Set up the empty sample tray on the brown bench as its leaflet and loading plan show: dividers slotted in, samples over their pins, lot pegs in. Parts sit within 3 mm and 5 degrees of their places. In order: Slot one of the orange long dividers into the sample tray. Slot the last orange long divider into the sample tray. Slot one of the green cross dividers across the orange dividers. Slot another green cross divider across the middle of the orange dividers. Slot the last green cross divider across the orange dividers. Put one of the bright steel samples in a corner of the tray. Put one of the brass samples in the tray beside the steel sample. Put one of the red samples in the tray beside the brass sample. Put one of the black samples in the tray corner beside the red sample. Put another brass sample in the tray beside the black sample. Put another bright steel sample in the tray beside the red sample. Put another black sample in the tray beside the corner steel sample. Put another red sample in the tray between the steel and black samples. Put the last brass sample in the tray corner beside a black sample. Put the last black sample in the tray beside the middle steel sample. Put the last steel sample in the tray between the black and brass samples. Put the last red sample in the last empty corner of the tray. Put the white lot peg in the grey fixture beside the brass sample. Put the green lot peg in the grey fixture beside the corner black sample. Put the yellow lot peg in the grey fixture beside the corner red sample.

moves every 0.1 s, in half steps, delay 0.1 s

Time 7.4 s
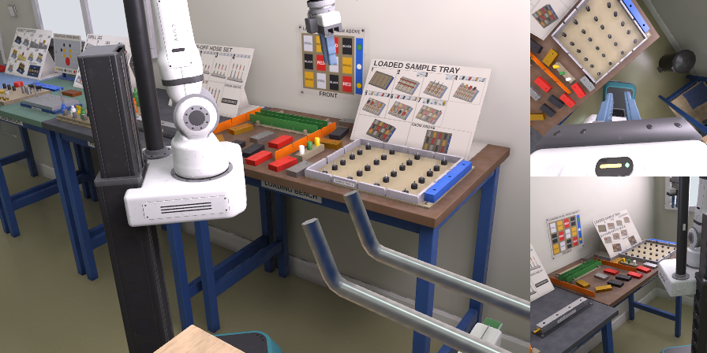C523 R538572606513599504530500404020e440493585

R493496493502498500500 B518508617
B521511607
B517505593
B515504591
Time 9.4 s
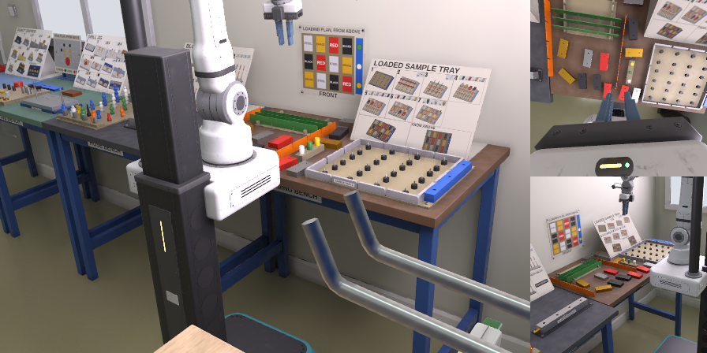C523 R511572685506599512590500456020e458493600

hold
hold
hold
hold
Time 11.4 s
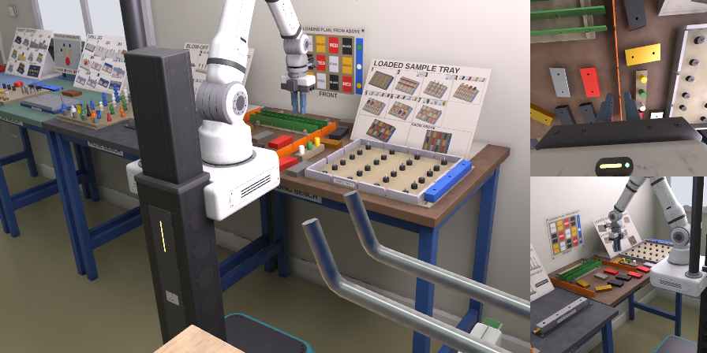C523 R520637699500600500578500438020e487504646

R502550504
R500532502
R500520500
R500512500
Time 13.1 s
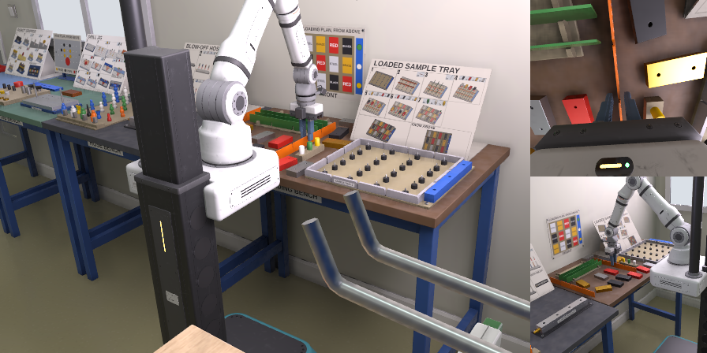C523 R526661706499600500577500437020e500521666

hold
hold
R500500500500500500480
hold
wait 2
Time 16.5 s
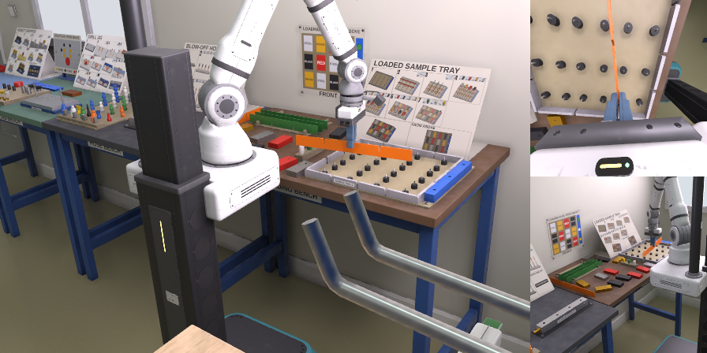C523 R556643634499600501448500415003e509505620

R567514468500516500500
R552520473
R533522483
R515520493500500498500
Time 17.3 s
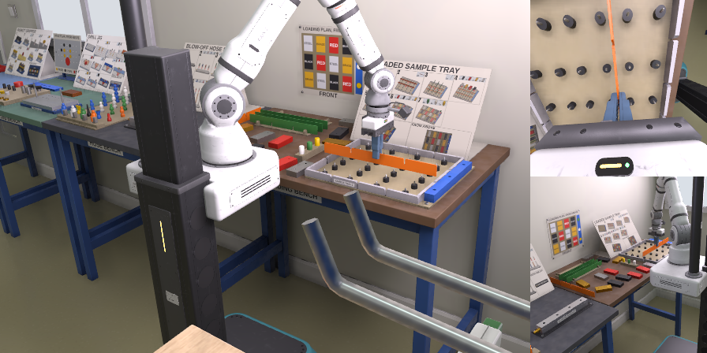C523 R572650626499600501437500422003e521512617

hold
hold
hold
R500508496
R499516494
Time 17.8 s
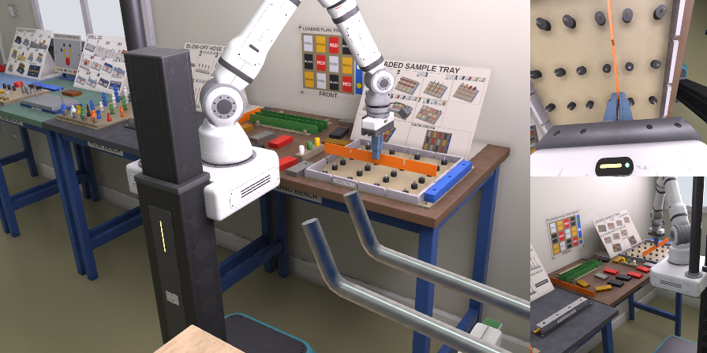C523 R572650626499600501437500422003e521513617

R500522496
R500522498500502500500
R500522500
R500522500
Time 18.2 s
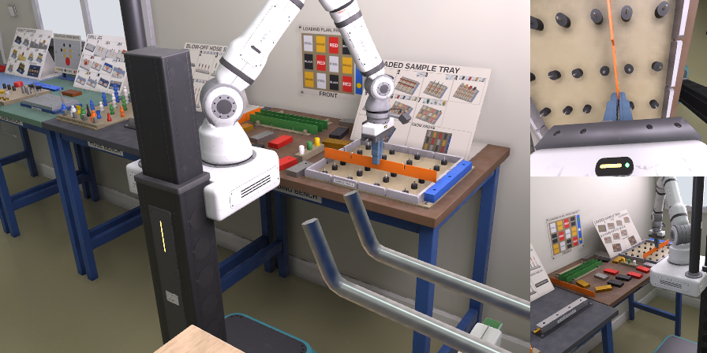C523 R572654625499600501437500423003e525515617

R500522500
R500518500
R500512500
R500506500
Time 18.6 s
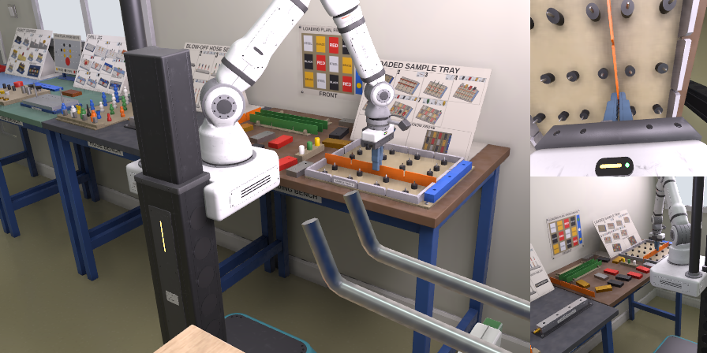C523 R572659625499600501436500423003e528518618

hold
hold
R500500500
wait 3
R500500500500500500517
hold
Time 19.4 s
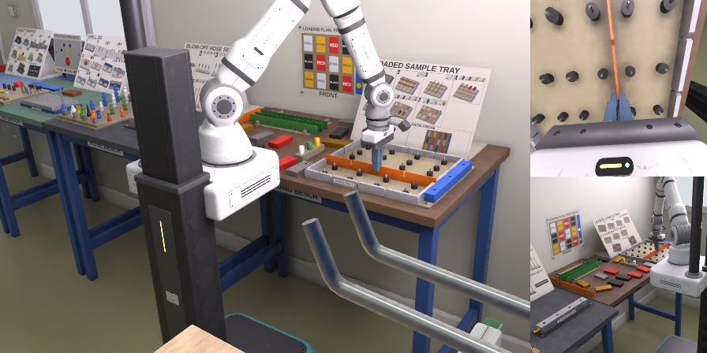C523 R572659625499600501436500423003e528518618

hold
hold
hold
hold
R500494500
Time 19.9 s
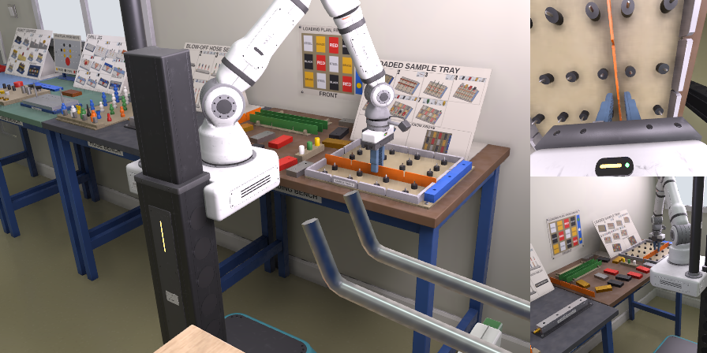C523 R572659625499600501436500423020e528518618

R500478500
R494458505
R481436518500498500500
R467430535500494500500
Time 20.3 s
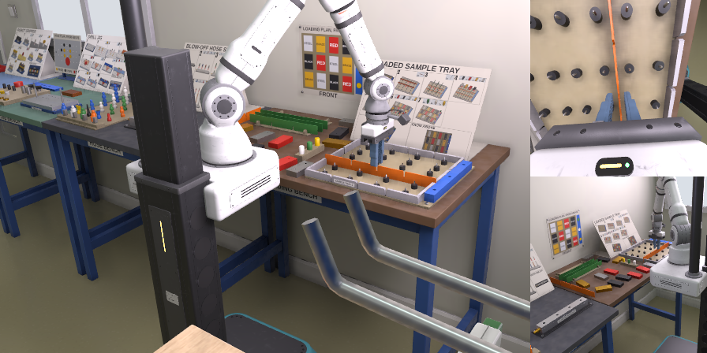C523 R572655626499600501436500423020e525515618

R447444557500488500500
R434466572500482500500
R429484578500476502500
R427494581500472502500
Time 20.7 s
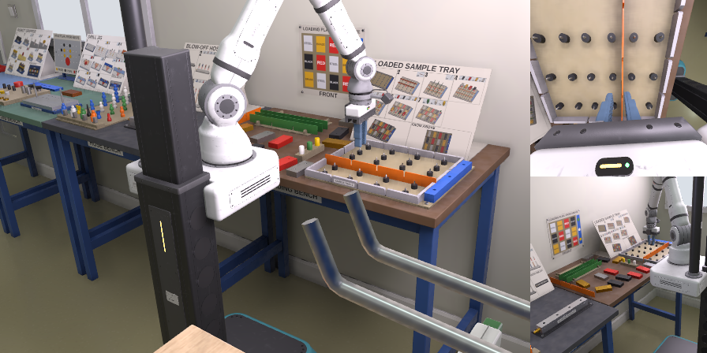C523 R560642639500600500445500416020e511506622

R427498581500470500500
R427500583502470500500
R427500583502470502500
R427502581500468502500
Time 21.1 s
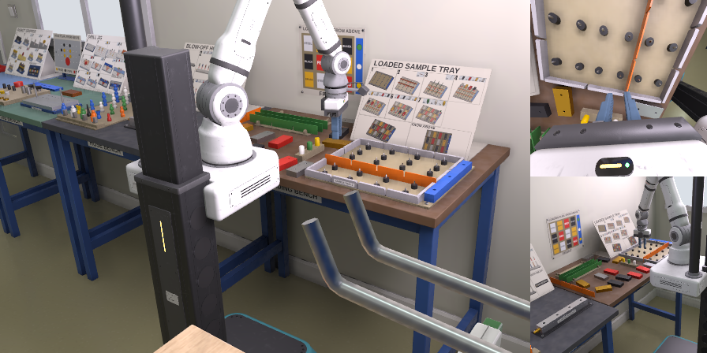C523 R546642655500600500462500407020e502504630

R427502581500468500500
R425500583502470500500
R427500583502470502500
R427500583502468502500
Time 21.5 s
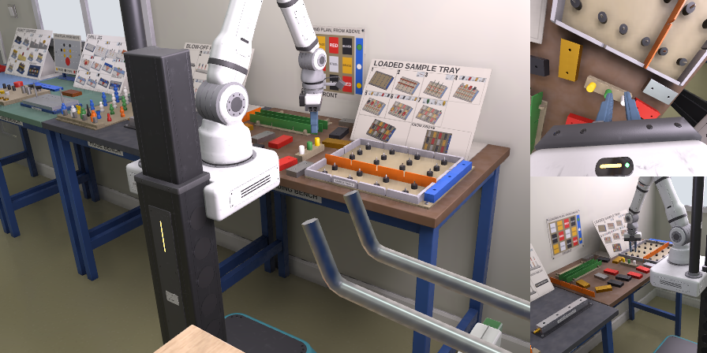C523 R530642672500600500484500401020e494503638

R427502583500468502500
R427502583500468502500
R427500583502470502500
R427500583502470500500
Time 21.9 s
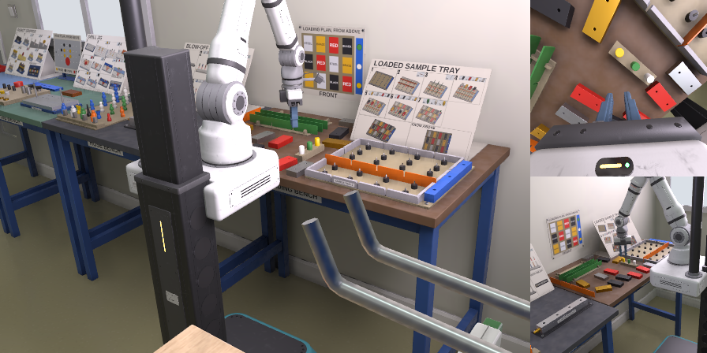C523 R513642692500600499511499401020e487504647

R427500583500468500500
R427500585500468502500
R427500585502470502500
R427500583502470502500
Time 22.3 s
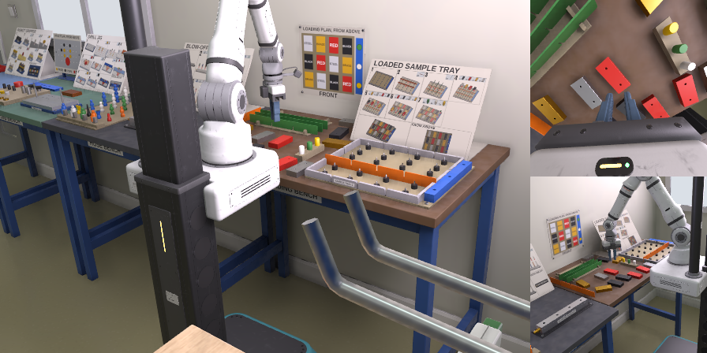C523 R497642710500600499533499406020e480507656

R427502583500468500500
R427502583500468500500
R427500583500470502500
R427498581502470502500
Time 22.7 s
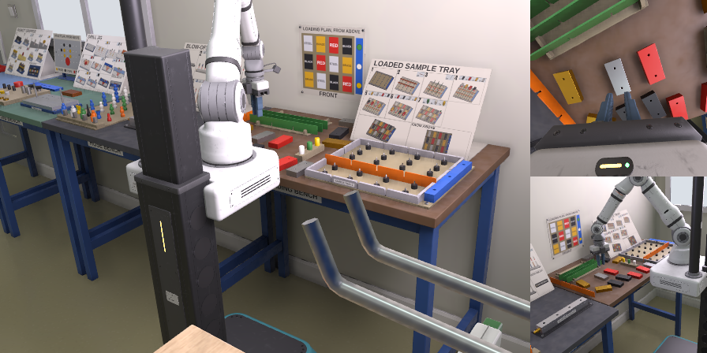C523 R481642728500600499554499416020e472512665

R427500583502470500500
R427500583500470500500
R427500583500472502500
R429502580502478502500
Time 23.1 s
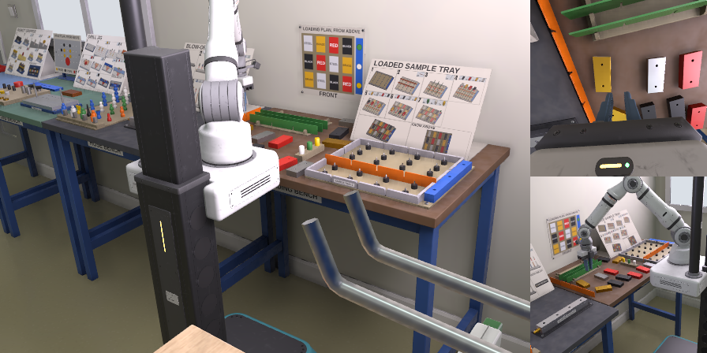C523 R465642746500600499571499430020e465519675

R432504574502486500500
R441508565
R456512550500498500500
R471516533
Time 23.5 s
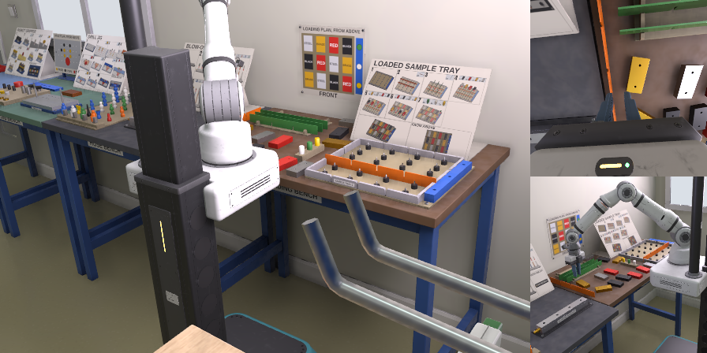C523 R453643760500600499577499436020e458529684

R485518517
R496516504502500502500
R500510500
R500504500
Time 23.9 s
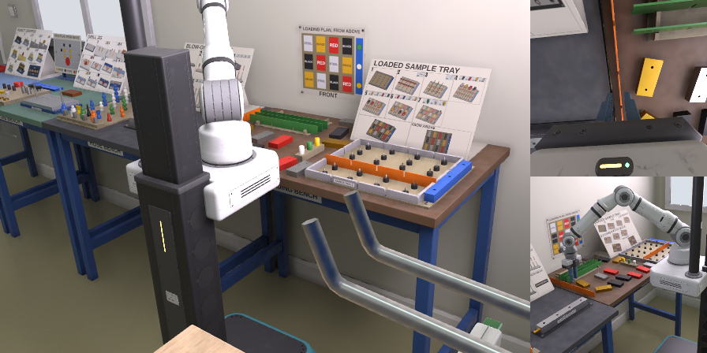C523 R449647764500600500577500437020e456534688

hold
hold
hold
R511508511
R522520524
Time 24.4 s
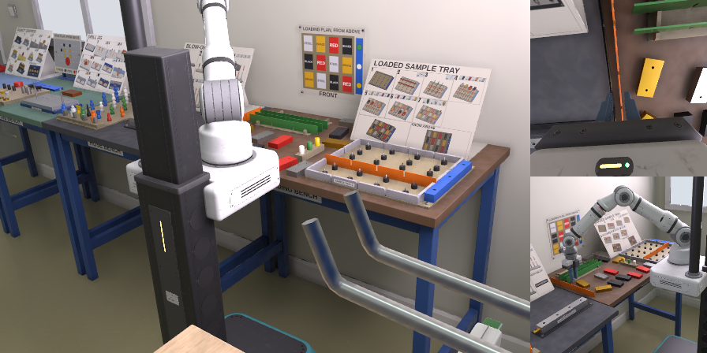C523 R449647764500600500577500437020e456534688

R527540530
R524554526
R513550515
R505536506
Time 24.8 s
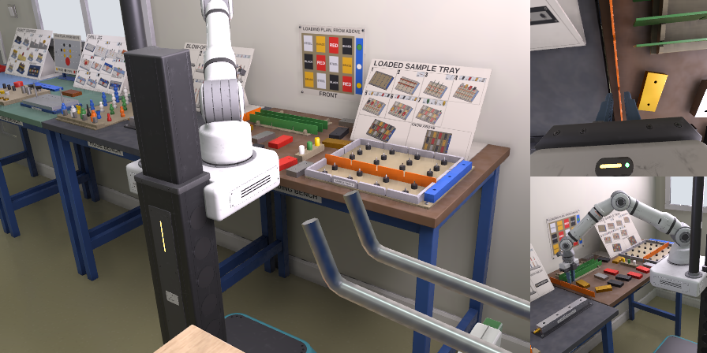C523 R454655770500600500577500437020e458542693

R500520500
hold
R500502500
hold
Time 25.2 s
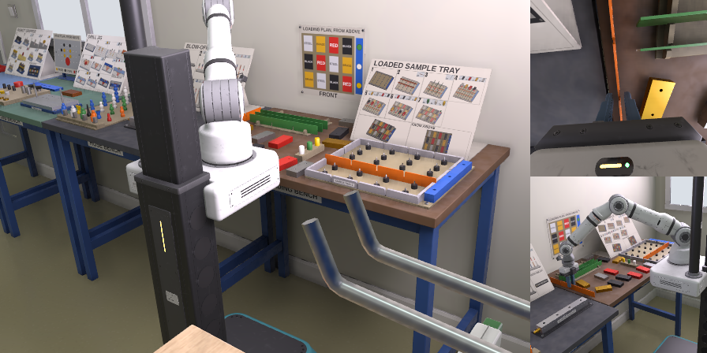C523 R455661770500600500577500437020e458545695

hold
hold
R500498500500500500480
hold
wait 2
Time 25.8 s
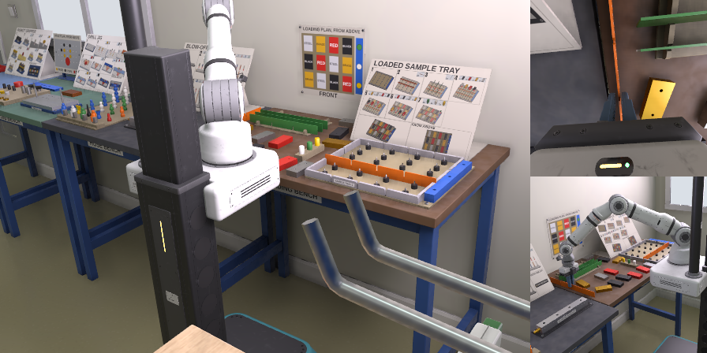C523 R455661770500600500577500437006e458545695

hold
hold
R500490500
R500472498
R507448491
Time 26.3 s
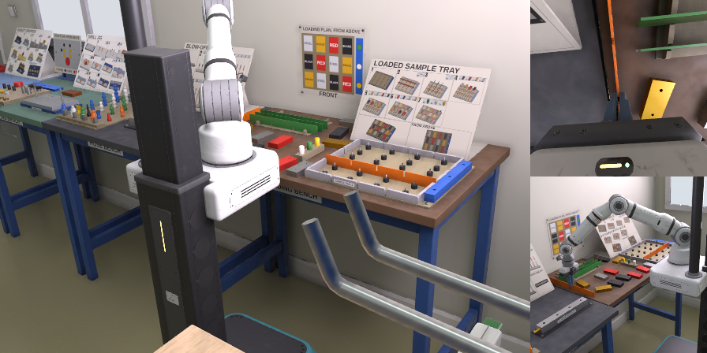C523 R455661770500600500577500437003e458545695

R522430478500498500500
R543430460500492500500
R561448442500486500500
R572470431498480498500
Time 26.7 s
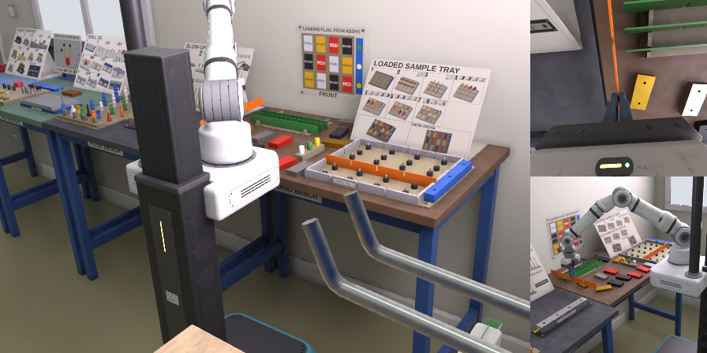C523 R459647766500600500579501439003e461534688

R578486427498476498500
R580494427500472500500
R580498425500470500500
R580498425498470500500
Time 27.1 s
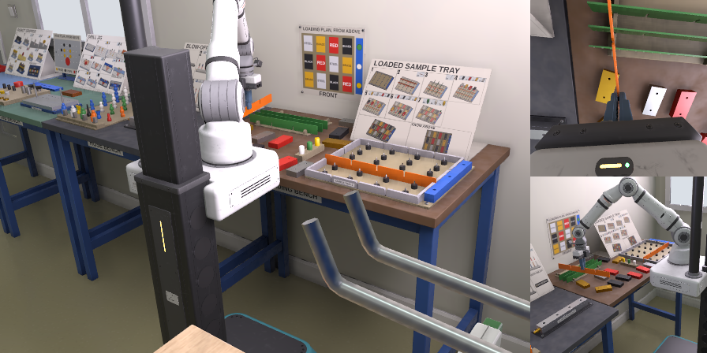C523 R474643753500600500587500451003e469523679

R580500427498470498500
R580500427500470498500
R580500427500470500500
R580498427498470500500
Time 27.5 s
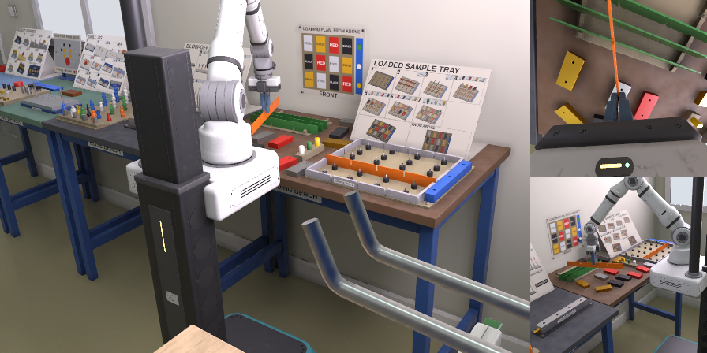C523 R493643734500600500597500475003e478517670

R580498427498470498500
R580500427500470498500
R578500425500470498500
R580500427498470500500
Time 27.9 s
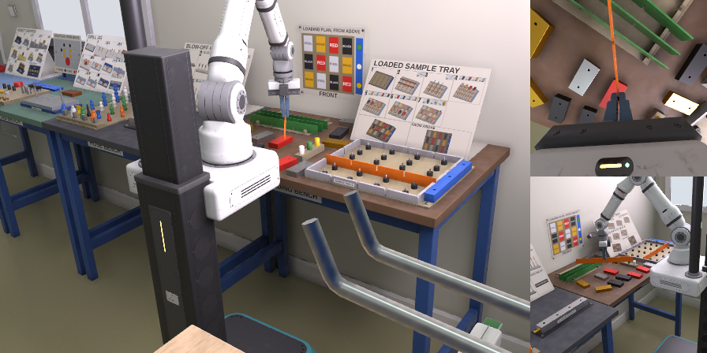C523 R508643721500600500600500495003e486512662

R580498427498470500500
R580500427500470498500
R578500427500470498500
R580498427498470498500
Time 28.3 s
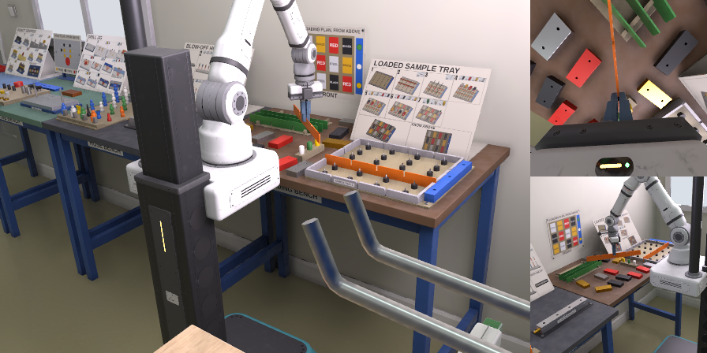C523 R525643704499600500598501518003e495510654

R580498427498470500500
R580498427500470500500
R580498427500470498500
R580500427500468498500
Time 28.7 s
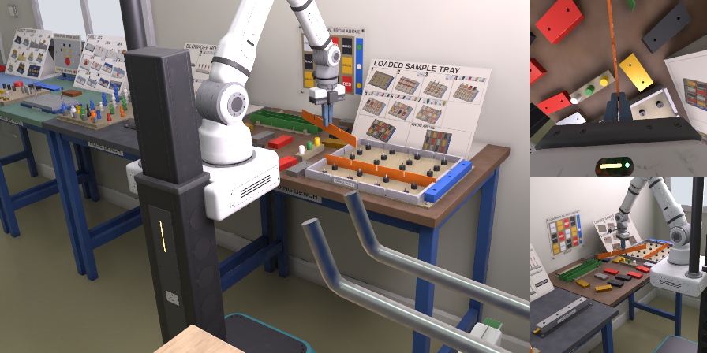C523 R545643686499600500591500542003e503510646

R580500429498468498500
R580500429498470500500
R580498429500470500500
R580500427500472498500
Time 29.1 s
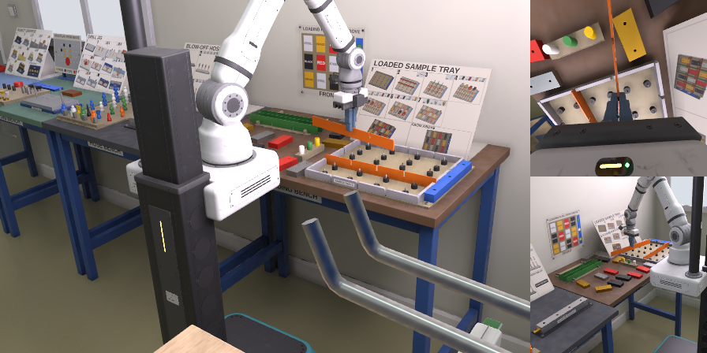C523 R562643670500600500578500562003e511511638

R582500427498476498500
R578504431498482498500
R573510435500488500500
R560516447500494500500
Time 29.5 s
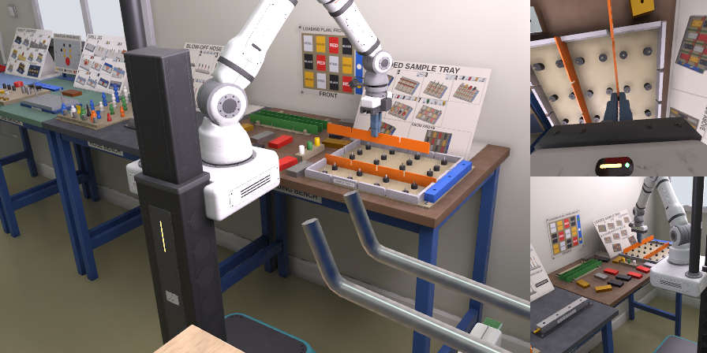C523 R577643656500600500567500574003e520515631

R543522460
R524524478
R509522493
R502516498
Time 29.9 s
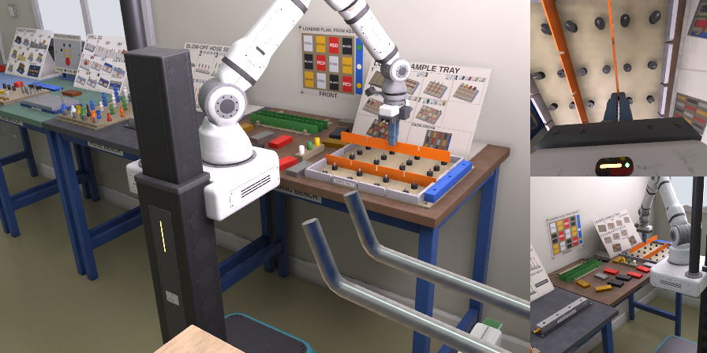C523 R589648645500600500564500577003e528520627

R500506500
R500502500
hold
hold
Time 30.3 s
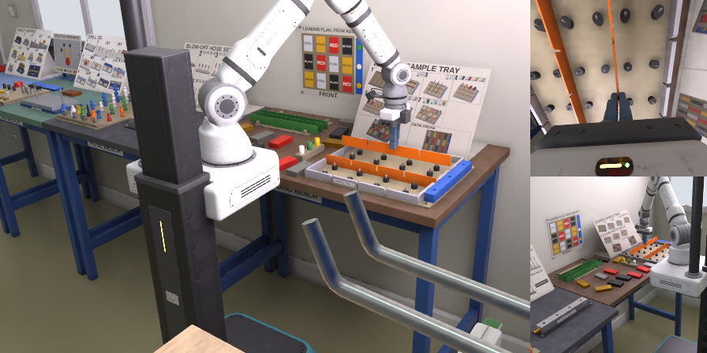C523 R589650645500600500564500577003e529521628

hold
R498506500
R498516502500498500500
R498522502
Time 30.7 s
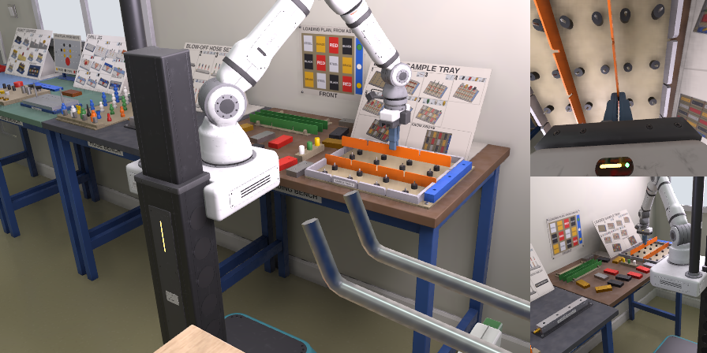C523 R589651645500600500564500577003e530521628

R500522500
R500520500
R500520500
R500520500
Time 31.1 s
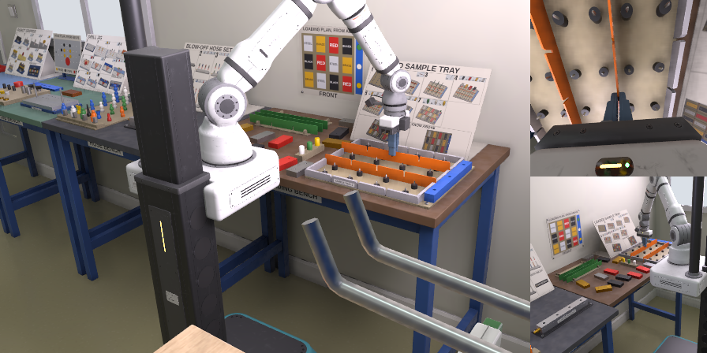C523 R588657646500600500563500578003e532524629

R500518500
R500510500
R500512500
hold
hold
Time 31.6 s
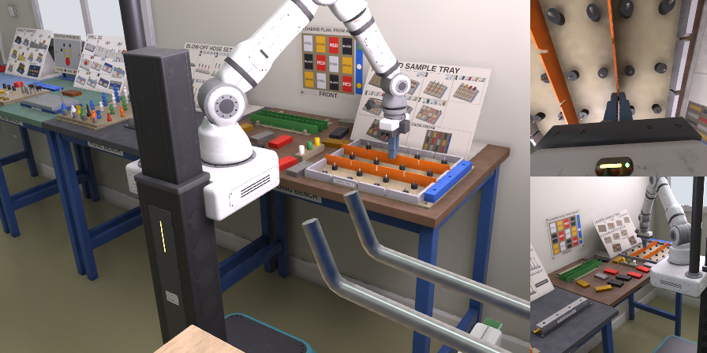C523 R588658646500600500563500578003e533525629

R502500500
hold
hold
hold
R500500500
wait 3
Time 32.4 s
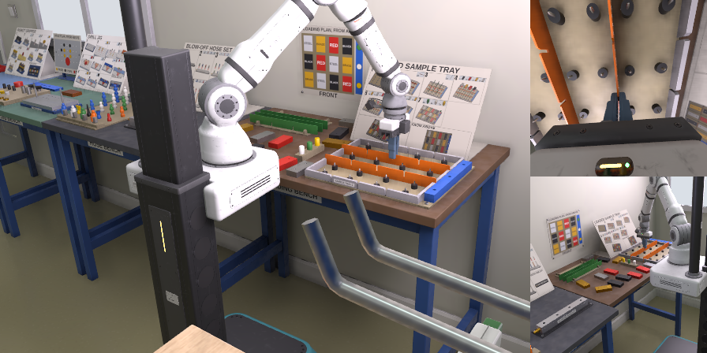C523 R589658645500600500563500578003e533525629

R500500500500500500517
hold
hold
hold
hold
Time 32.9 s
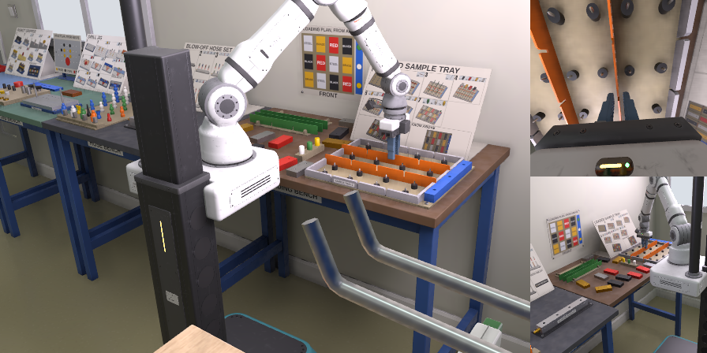C523 R589658645500600500563500578016e533525629

hold
R500496500
R500486500
R496470502
R489444513
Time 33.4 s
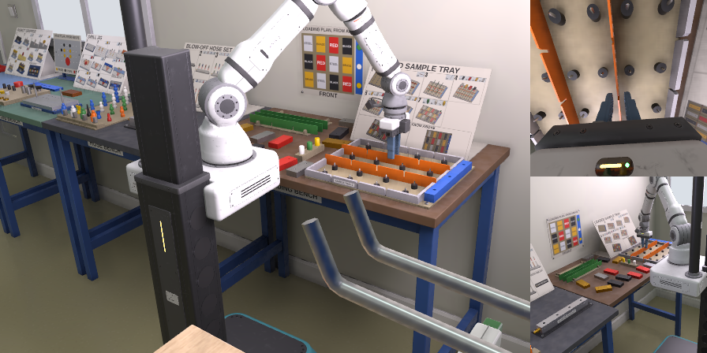C523 R589658646500600500563500578020e533524629

R478428528
R462434551
R448454573
R441476583
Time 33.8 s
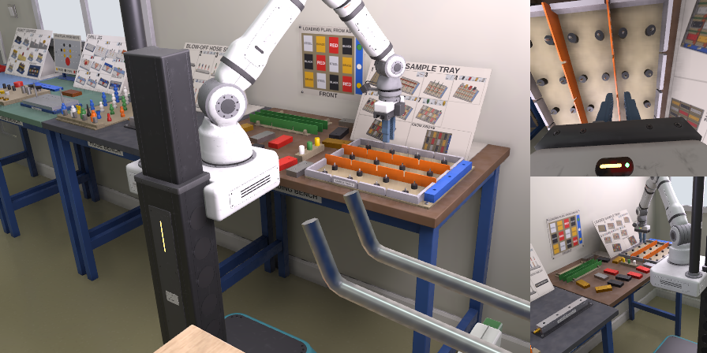C523 R584644652500600500563500577020e524517630

R439488586
R439496588
R437498588
R437500588
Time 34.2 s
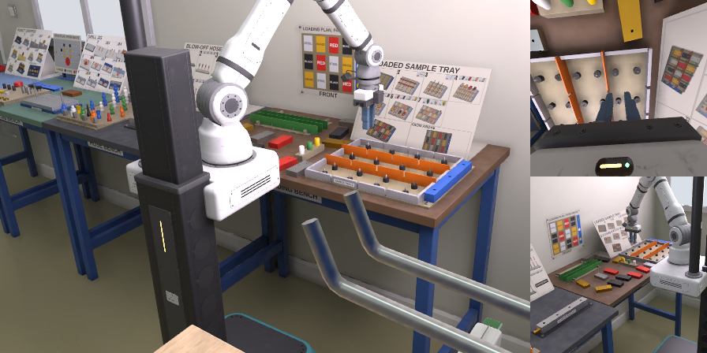C523 R571641670500600500563500578020e515513638

R439500588
R439500588
R437500588
R437500588
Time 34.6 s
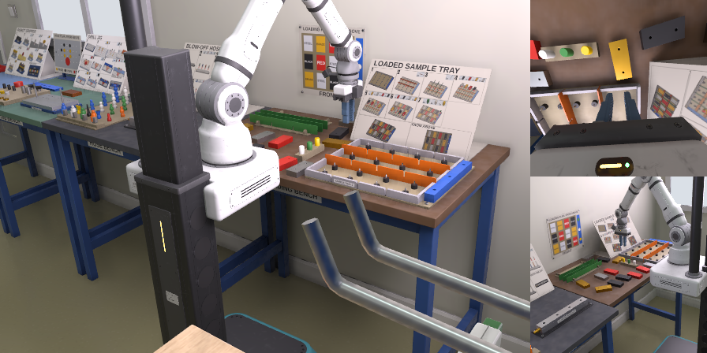C523 R560641687500600499563500577020e509514647

R439500588
R439500588
R439500588
R439500588502500500500
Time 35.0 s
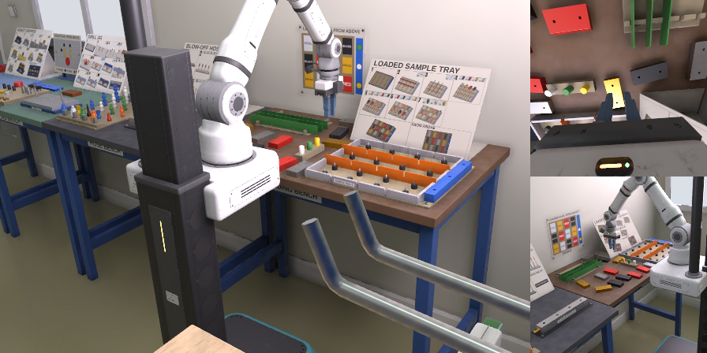C523 R545641709500600499563500578020e503516657

R439500586
R443504579
R450508573
R461514556
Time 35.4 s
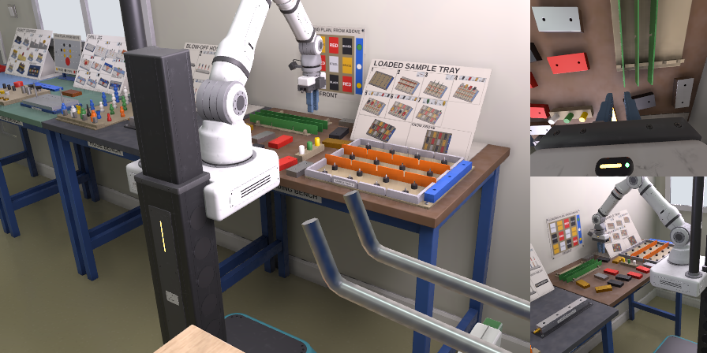C523 R532641727500600500563500578020e497520667

R473516538
R488518519
R497516506
R500510500
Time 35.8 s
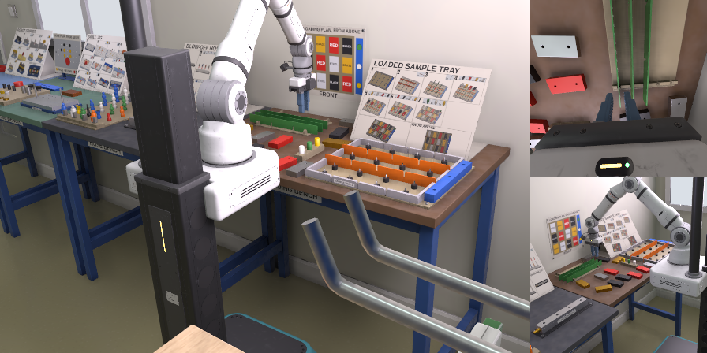C523 R526645736500600500563500578020e494524673

R500504498
hold
hold
R498500502
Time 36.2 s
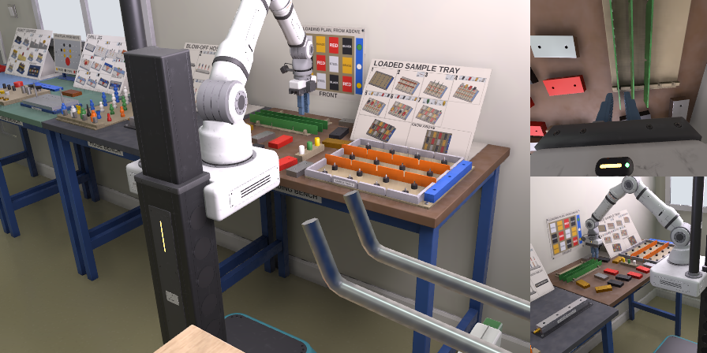C523 R526646736500600500563500578020e495525673

R487502511
R472504523
R453506536
R440510547
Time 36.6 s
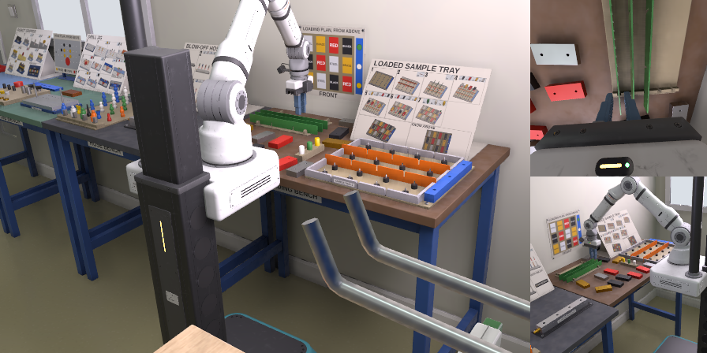C523 R522647740500600500563500578020e493525675

R434516552
R436520550
R449534539
R468546527
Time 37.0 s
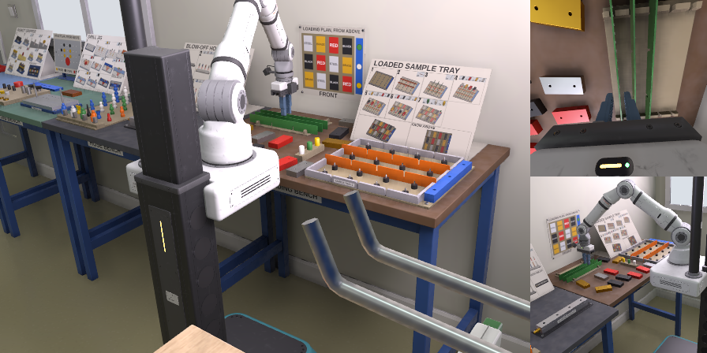C523 R508651751500600500563500578020e487530681

R485544513
R494532505
R500518498
R500508498
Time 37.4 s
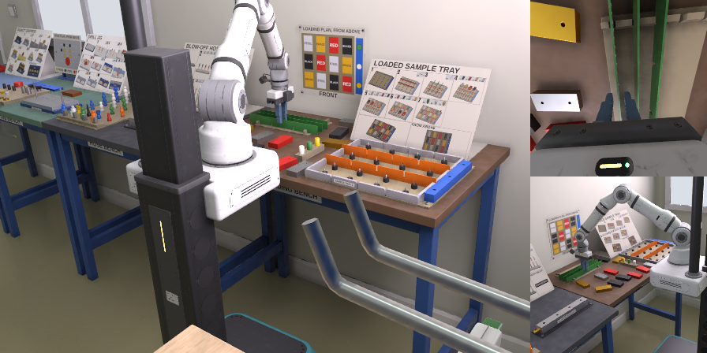C523 R505659753500600500563500578020e486536687

R500502500
hold
hold
R500498500500500500480
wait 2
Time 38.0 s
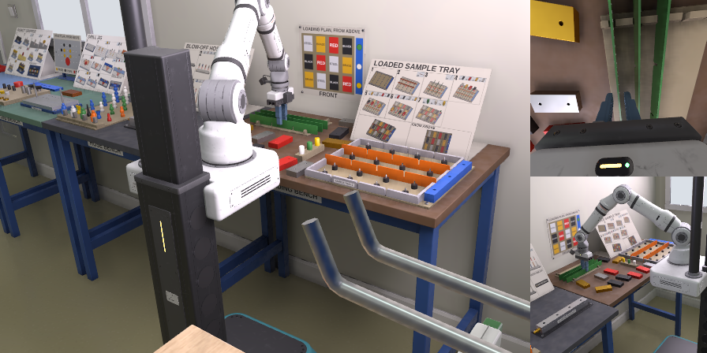C523 R505660753500600500563500578020e486537687

hold
hold
hold
R500490498
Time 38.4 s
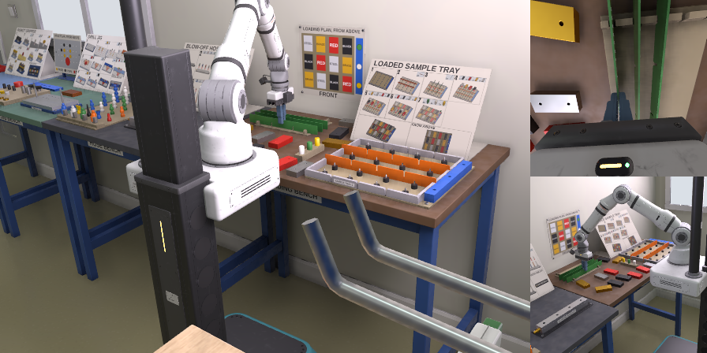C523 R505660753500600500563500578002e486537687

R500472498
R507450489
R518432474500502500500
R534432453500508500500
